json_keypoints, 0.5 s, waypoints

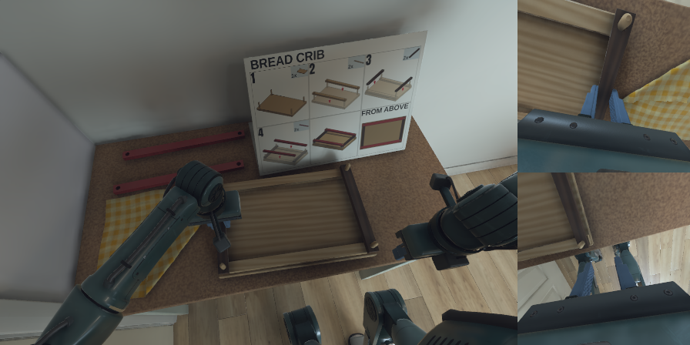R 262 -49 115, 0 0 -100, -6 -100 0, 38. L 416 313 49, 0 0 -100, 6 100 0, 21. Base. Camera 208 243 639, 48 -7 -88, -19 -98 -3
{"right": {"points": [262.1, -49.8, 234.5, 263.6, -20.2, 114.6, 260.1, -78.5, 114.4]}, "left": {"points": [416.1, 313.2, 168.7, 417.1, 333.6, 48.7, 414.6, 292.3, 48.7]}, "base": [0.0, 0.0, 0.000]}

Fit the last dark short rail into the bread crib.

{"right": {"points": [261.4, -49.4, 234.2, 263.7, -20.5, 114.2, 259.9, -78.0, 114.2]}, "left": {"points": [416.3, 313.6, 167.6, 417.1, 340.7, 47.5, 414.1, 285.4, 47.7]}, "base": [0.2, -0.2, -0.001]}
